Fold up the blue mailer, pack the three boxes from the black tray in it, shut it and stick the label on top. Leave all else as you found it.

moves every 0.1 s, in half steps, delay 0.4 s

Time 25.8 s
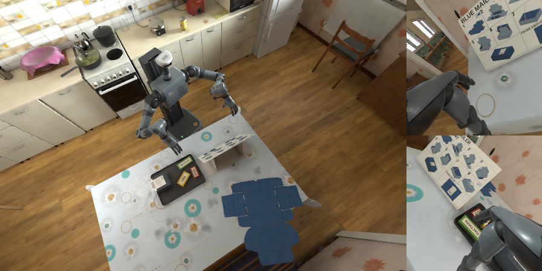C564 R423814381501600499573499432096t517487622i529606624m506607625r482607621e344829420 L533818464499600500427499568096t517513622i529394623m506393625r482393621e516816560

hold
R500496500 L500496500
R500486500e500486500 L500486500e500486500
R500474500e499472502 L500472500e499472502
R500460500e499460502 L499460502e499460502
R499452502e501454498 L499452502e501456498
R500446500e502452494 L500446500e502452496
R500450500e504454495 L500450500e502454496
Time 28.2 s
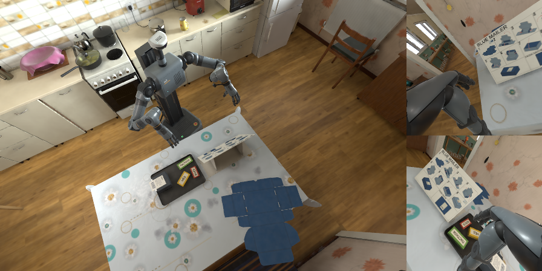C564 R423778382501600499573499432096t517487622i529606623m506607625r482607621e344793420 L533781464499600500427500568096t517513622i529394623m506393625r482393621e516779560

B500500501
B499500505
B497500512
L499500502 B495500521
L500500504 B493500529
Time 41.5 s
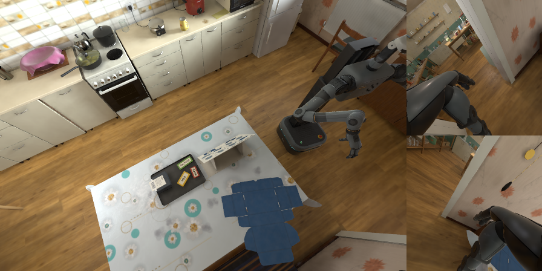C564 R714778355500600499526499403096t517487622i529606623m506607625r482607621e668792432 L851781367499600501475499597096t517513622i529394623m506393625r482393621e887779463

B568495436
B567495438
B565496440
B562496445
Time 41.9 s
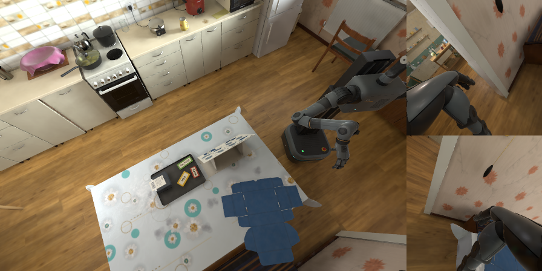C564 R691777339500600499504499400096t517487622i529606623m506607625r482607621e662792424 L827781320499600501496499600096t517513622i529394623m506393625r482393621e883779407

B560496447
B557497449
B553497454
L501498503 B550498456
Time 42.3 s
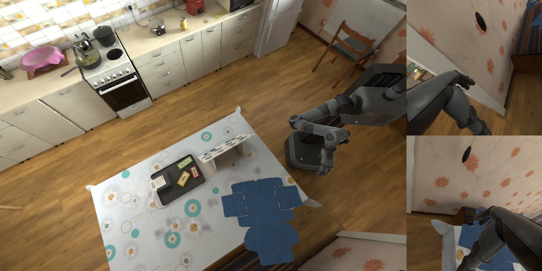C564 R666778329500600499485499401096t517487622i529606623m506607625r482607621e655792417 L796781284500600501516499599096t517513622i529394623m506393625r482393621e868779357

B547498458
B543498463
R502500501 L501498503 B540499465
B536499470
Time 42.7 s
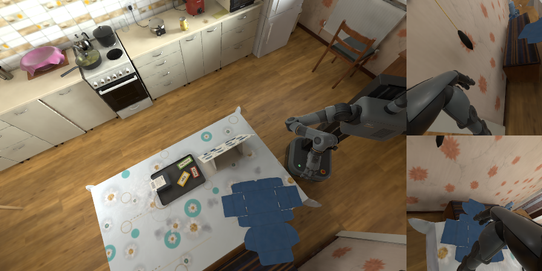C564 R647778324500600499471499404096t517487622i529606623m506607625r482607621e648792413 L769781261500600501530499595096t517513622i529394623m506393625r482393621e848779317

B531499474
B527499477
B522500483
R502498501 L504498502 B518500487
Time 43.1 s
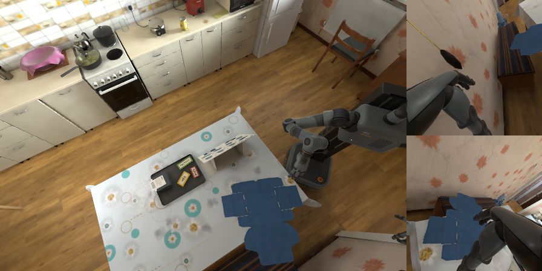C564 R628778322500600499457499410096t517487622i529606623m506607625r482607621e642792410 L740781242500600501543499590096t517513622i529394623m506393625r482393621e828779289

B514500489
B510500490
hold
hold
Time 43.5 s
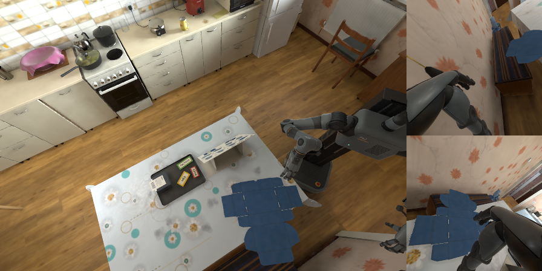C564 R618778322500600499451499413096t517487622i529606623m506607625r482607621e638792409 L724781234500600501550499587096t517513622i529394623m506393625r482393621e814779273

hold
hold
hold
hold
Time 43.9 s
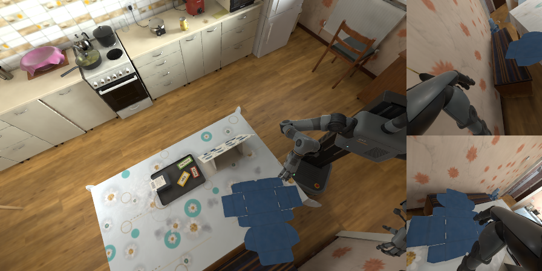C564 R616778321500600499449499414096t517487622i529606623m506607625r482607621e637792407 L720781231500600501551499586096t517513622i529394623m506393625r482393621e810779268

B505500500
B517500501
B529500502
B534500505
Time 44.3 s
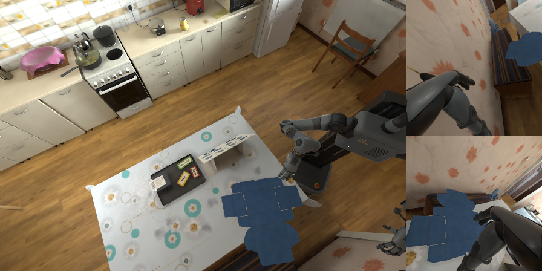C564 R616777321499600499449499414096t517487622i529606623m506607625r482607621e637792408 L720781232500600501551500586096t517513622i529394623m506393625r482393621e810779268

B527500506
B513500505
hold
hold
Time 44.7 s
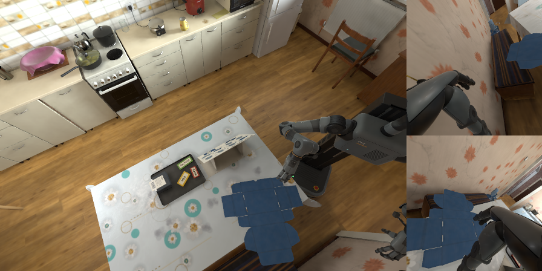C564 R611777316499600499448499414096t517487622i529606623m506607625r482607621e634792403 L715780225500600500552500585096t517513622i529394623m506393625r482393621e806779262

hold
hold
hold
hold
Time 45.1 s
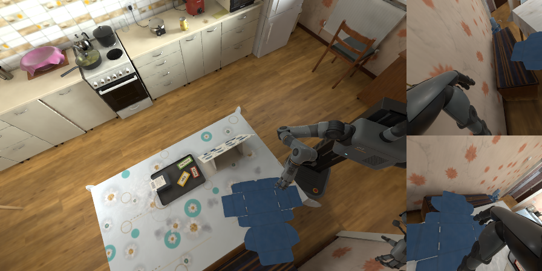C564 R609778308500600500450500414096t517487622i529606623m506607625r482607621e629792395 L714782219500600501551499586096t517513622i529394623m506393625r482393621e803779257

hold
hold
hold
Rt501500500i500501500
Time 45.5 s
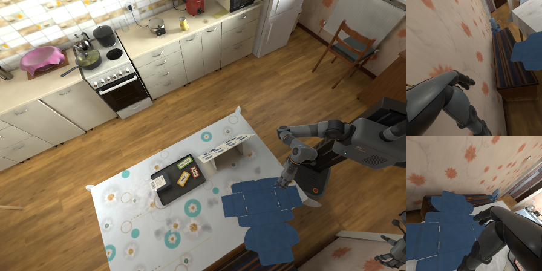C564 R609778309500600500449499414096t517487622i529606623m506607625r482607621e630792395 L713781219500600501551499586096t517513622i529394623m506393625r482393621e803779257

Rt520512503i501507497m500504500r500501500
Rt550541496i502520489m500514497r499509497
Rt559571478i503528482m500527491r498516493
Rt534588459i504532474m500536482r497529483
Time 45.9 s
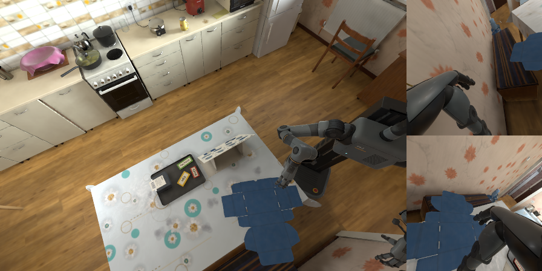C564 R609778309499600499449499414096t517487622i529606623m506607625r482607621e630792396 L713781220500600501551499586096t517513622i529394623m506393625r482393621e803779257

Rt496577456i502520482
Rt480547472m500516488
Rt483519490m500507493r499505495
Rt491503502i499496504m500493506r500499500
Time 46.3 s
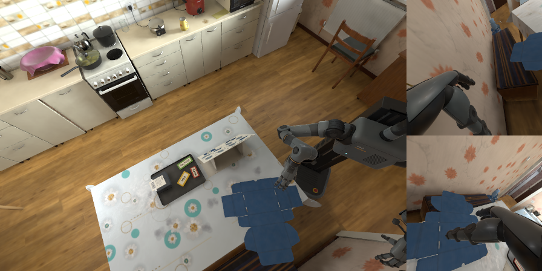C564 R609777310499600499449499414073t576538612i531627612m506628619r481619616e630792396 L713781220500600501551500586096t517513622i529394623m506393625r482393621e803779257

Rt493493511i499489510m500443522r503475514
Rt486485516i497477518m500399498r507423511
Rt478481514i497474517m500406455r508404472
Rt480485508m500449441r505432444
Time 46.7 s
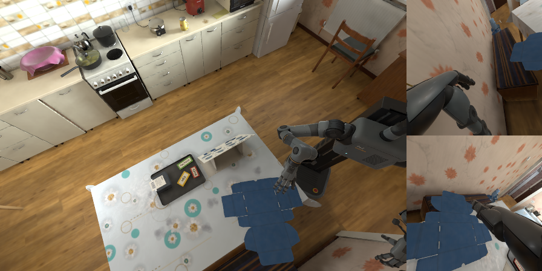C564 R609777309499600499449499414030t565599576i533642598m506651604r479638603e630792396 L713781220500600501551499586096t517513622i529394623m506393625r482393621e803779257

Rt487494501i499491505r501474451
Rt494496502i500496502
Rt497498501m500500496r500500494
Rt499498500r500501495 L499500502
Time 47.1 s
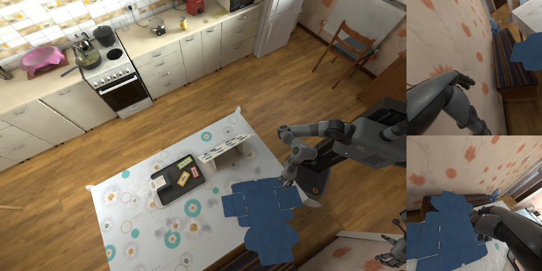C564 R609777309499600499449499414000t545584593i530616617m506543589r487546598e630792396 L713781220500600501551499586096t517513622i529394623m506393625r482393621e803779257

R495504496t500499501 L496504505
R490512494t500499500m500500499 L490510509
R481522488497502501500 L481518516503500499500
R473530482495502502500 L473524524
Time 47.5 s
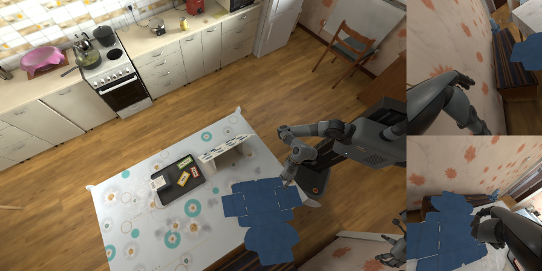C564 R609777309499600499449499414000t535578594i530610620m506540566r487537563e630792396 L713781220500600501551499586096t517513622i529394623m506393625r482393621e803779257

R467532480496502505500 L470526527503502499500
R467534480496502505500 L469526528503502499500
R469534481495502502500 L471528529503502499500
R470534479495502502500 L471528529503502499500
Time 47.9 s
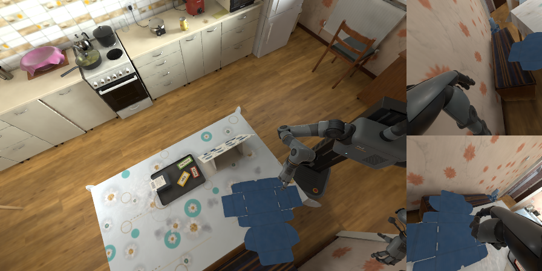C564 R606781307499600498449498414000t535577594i530610620m506540565r487538560e630793396 L711784223500600502551498586096t517513622i529394623m506393625r482393621e802780257

R470534479497502503500 L469528528
R468534478496502505500 L468528526503500499500
R467534480494502504500 L470528527503502497500
R469534481495502502500 L469528528
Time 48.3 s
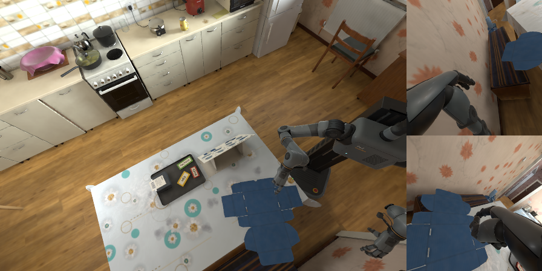C564 R599788303497600495448494415000t535577594i530610620m506540565r487538560e632795396 L704790229501600503552496585096t517513622i529394623m506393625r482393621e797783257

R470534479497502503500 L469528528503500499500
R470534479496502505500 L469528528503500499500
R468534478494502504500 L470528527503502499500
R470534479494502504500 L472528527503502499500
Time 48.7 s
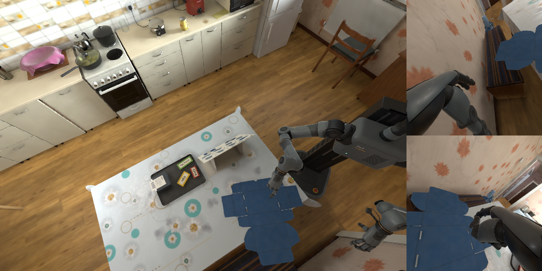C564 R591795298495600492447490416000t535577594i530610620m506540565r487538560e633797395 L697796235503600505553494585096t517513622i529394623m506393625r482393621e792785257

R470532479 L471528529503502499500
R470534479497502503500 L469528528
R467534480494502504500 L469528528503500499500
R468534478494502504500 L469528528503500499500
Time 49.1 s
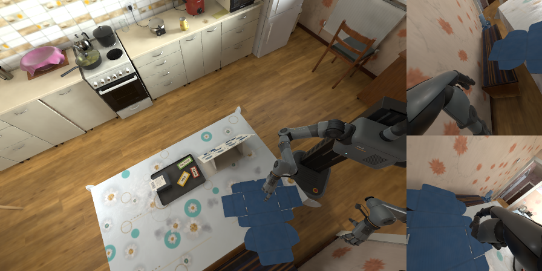C564 R584803293492599489446487417000t535577594i530610620m506540565r487538560e634798393 L691802241504600507554492584096t517513622i529394623m506393625r482393621e787788258

R468534478494502504500 L469528528503502499500
R470534479495502502500 L470528527503502499500e475502503
R469534481497502503500 L470528527503502499500
R469534481496502505500 L471528529503502499500
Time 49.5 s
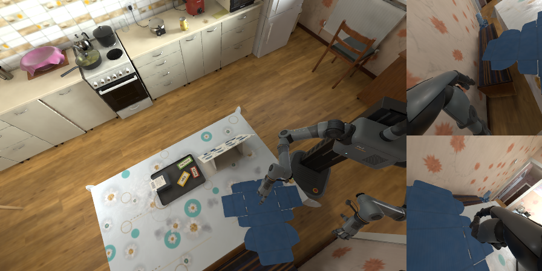C564 R578810289491599487445484418000t535577594i530610620m506540565r487538560e634800390 L685807247505600508554490584096t517513622i529394623m506393625r482393621e781790260

R470534479494502504500 L471528529503500499500
R470534479495504502500 L470528527503500499500
R468534478497504503500 L469528528503502499500
R470534479496502505500 L469528528503502499500
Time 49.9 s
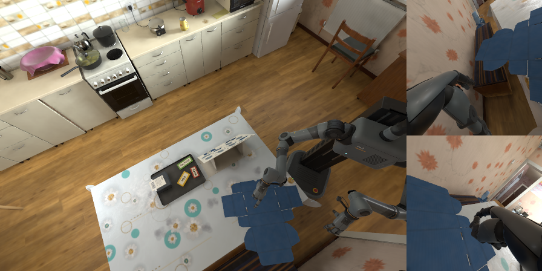C564 R570818284488598484444480419000t535577594i530610620m506540565r487538560e634801386 L678814254507599510555488583096t517513622i529394623m506393625r482393621e776792261

R469534481496502505500 L469528528503502499500
R469534481497502503500 L470528527
R468532478495502502500 L471528529503500499500
R468532478494502504500 L471528529503500499500
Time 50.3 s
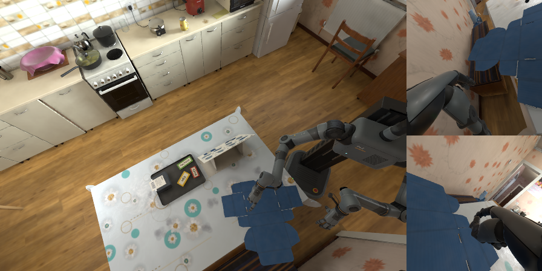C564 R563825279486597481443476421000t535577594i530610620m506540565r487538560e635802380 L671820260508599512555485582096t517513622i529394623m506393625r482393621e769794263

R470534479496502505500 L470528527503502499500
R470534479497502503500 L470528527503502499500
R470534479495502502500 L469528528
R470534479494502504500 L469526528503500499500
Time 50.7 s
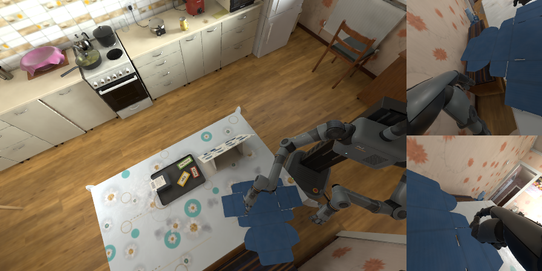C564 R556833274484596478442473423000t535577594i530610620m506540565r487538560e634801373 L664827267510599514556483581096t517513622i529394623m506393625r482393621e763795266

R470532479496502505500 L472526527503502499500e473496513
R471528480497502503500 L475524524503502499500
R479520487 L482518518
R490514494499502502500 L489510511
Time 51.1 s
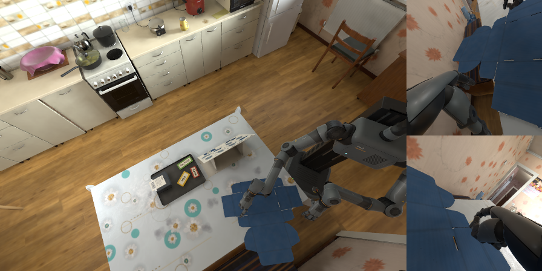C564 R550839270482595476442470424000t535577594i530610620m506540565r487538560e634799365 L659832272511598515556481581096t517513622i529394623m506393625r482393621e757796270

R494506498 L496504505
R499500497499500502500
R500498500
hold
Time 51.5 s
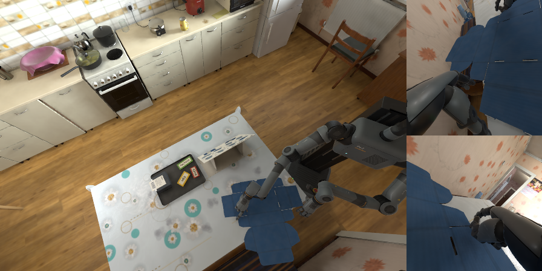C564 R543846266480594474442467426000t535577594i530610620m506540565r487538560e633794355 L653837277512598517557479580096t517513622i529394623m506393625r482393621e752796273

R499500502 L500500500
R498504499 L497508501
R494510498 L495516502
R493518495 L493524501
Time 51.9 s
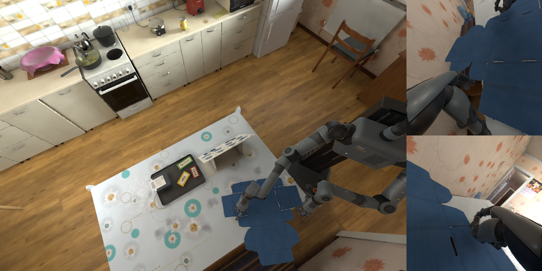C564 R543846266479594473442466426000t535577594i530610620m506540565r487538560e634794354 L653838278512598517557479580096t517513622i529394623m506393625r482393621e751796273

R493518497 L495530502
R497518501 L497528503
R501514503 L498520504
R501508503 L499512502
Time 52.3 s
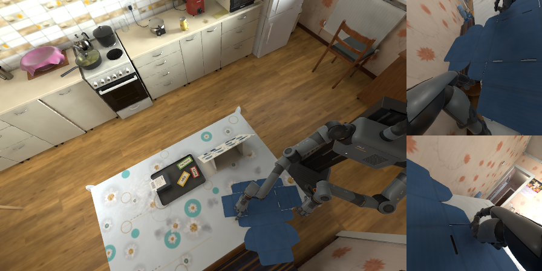C564 R542848265479594473442466426000t535577594i530610620m506540565r487538560e633793352 L652840278512598517557479580096t517513622i529394623m506393625r482393621e751796274

R499504502 L499508502
R500504500 L500504500
Ri500499501
hold
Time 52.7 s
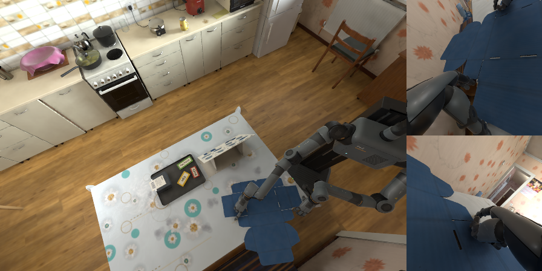C564 R541851265479594473442466426000t535577594i530610620m506540565r487538560e634790348 L651845279512598517557479580096t517513622i529394623m506393625r482393621e750798276

Rt500500501
hold
R500504504 L498500499
R501504507
R501506513
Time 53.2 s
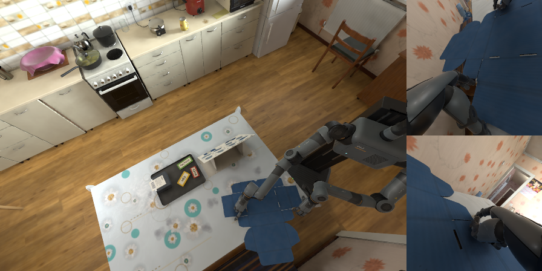C564 R541851266479594473442465426000t535577594i530610621m506540565r487538560e634790348 L651846279512598517557479580096t517513622i529394623m506393625r482393621e750798276

R502506522501502498500 L498500499500502500500
R505506536503504497500 L502500496500504500500
R509504547506504496500 L506500491500506500500
R510502556507506494500 L507500488500508500500
R512500561507508494500 L508502486500508500500
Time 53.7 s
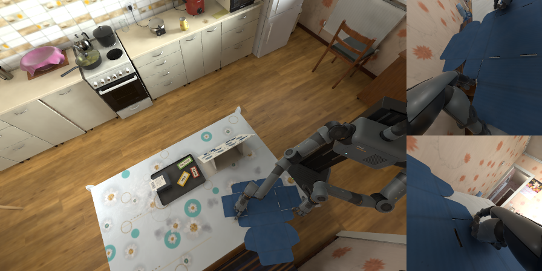C564 R542852266479594473442465426000t535578594i530612620m506540565r487538560e634792350 L651846278512598517557479580096t517513622i529394623m506393625r482393621e750798276

R514498562507508494500i500495502 L508502486500508500500
R514498562507508494500 L509500484500510500500
R516500562507510494500i499494502 L509498484500510500500
R518500561509508493500i499494502 L507500483500508500500
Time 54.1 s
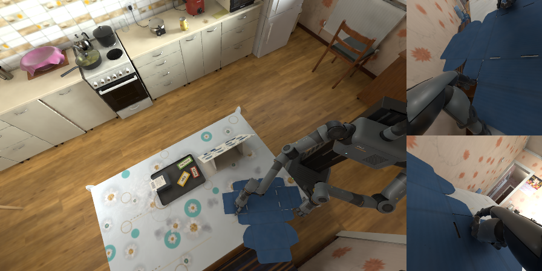C564 R543851275480595476439469427000t535577594i530613619m506540565r487538560e634799362 L652846277513598516560479577096t517513622i529394623m506393625r482393621e752798275

R521498560509508493500i499493502 L508500481500508500500
R522500558507508492500 L506500479500508500500
R527500556507508492500i499493502 L506500481500510500500
R529500557507508492500 L506500479500510500500
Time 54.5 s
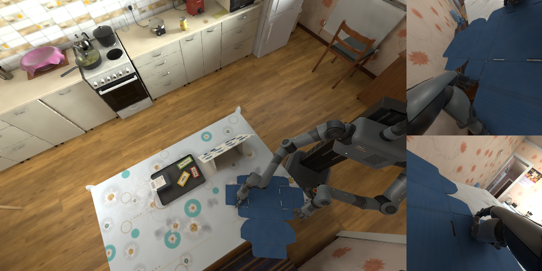C564 R547851288482596481433474430000t535577595i530613620m506540565r487538560e637804375 L653846274514598515566479573096t517513622i529394623m506393625r482393621e754797272

R531500556507508492500 L506500481500508500500
R532500554507508492500i499494502 L503500482500508500500
R531500551507508492500i499493502 L502500484500508500500
R529500546507508494500 L502500486500508500500
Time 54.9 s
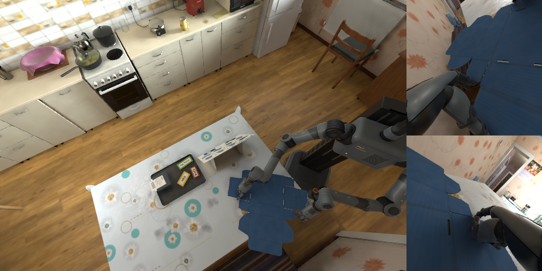C564 R552850300485598486429480433000t535577595i530610620m506540565r487538560e640807386 L655846269515598514570479568096t517513622i529394623m506393625r482393621e757796270

R523502535505506493500i499495502 L502500490500506500500
R514504523 L500500494500504500500
R507504514
hold
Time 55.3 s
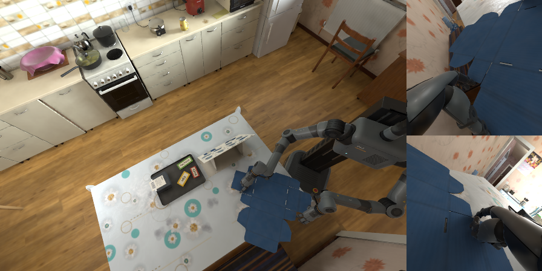C564 R558849312489599490424485437000t535577595i529609620m506540565r487538560e645808397 L656846265516598514574479564096t517513622i529394624m506393625r482393621e758795269

hold
hold
R506504507503502497500i500495502 L501500498
R514504514503504497500 L504500495500502500500
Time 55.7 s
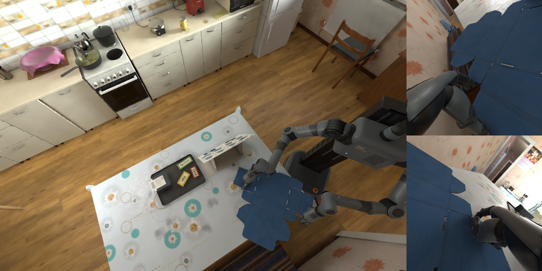C564 R562848317491599492422487438000t535577595i529609621m506540565r487538560e647809401 L656846264516598513577479561096t517513622i529394623m506393625r482393621e759795268

R526502526504504495500 L506500491500506500500
R536500534507506494500i500495502 L509500489500508500500
R541500538507506492500 L509500489500508500500
R542500541506504491500 L509500489500508500500e512492487
R541500543506502491500 L506500490500508500500
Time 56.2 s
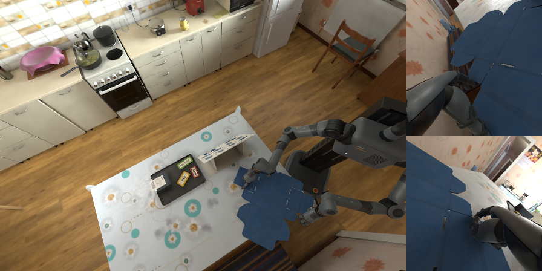C564 R563848318491599493421488439000t535577595i530610621m506540565r487538560e648809402 L656846263516598513577479561096t517513622i529394623m506393625r482393621e759795268

R541498543508500490500e518488542 L506500490500508500500
R543498543508498490500e515484543 L505498493500508500500
R540498544508496490500 L505498493500508500500
R540498546508496490500 L502500494500508500500
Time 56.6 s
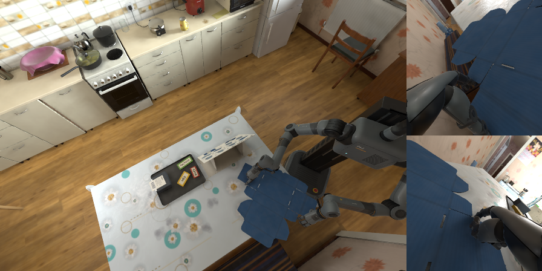C564 R571847326495600496419493442000t535577595i529610621m506540565r487538560e653810409 L658846261517598512580479556096t517513622i529394623m506393625r482393621e761794266

R538498545509496489500 L502500496500508500500
R538496545509494489500i500496501 L502500501500510500500
R538496545509494489500 L499500502500510500500
R538496545510494487500i500497501 L497500503500510500500
